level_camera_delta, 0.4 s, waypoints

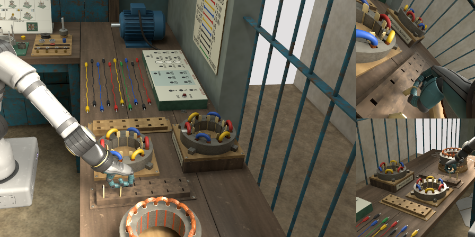R -108 783 846, 0 100 0, 98 0 20, 0, tips 15 31 90, 17 44 91, 5 37 60. Base. Camera 1637, 4 53 85, 100 -7 0

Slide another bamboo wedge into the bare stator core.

R498441508500510498500t501506497i500496497m500500495 B500500500
